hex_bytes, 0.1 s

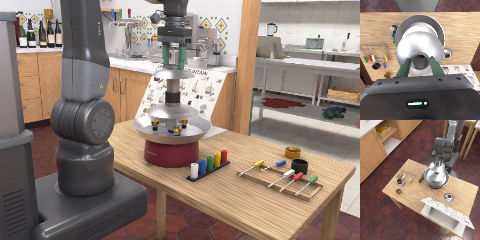R -17 132 1076, 0 100 0, -80 0 60, 52. Base. Camera 1219, 1 29 96, 100 -3 0

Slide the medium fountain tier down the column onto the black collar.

7FE80980B8008008009DE800800800
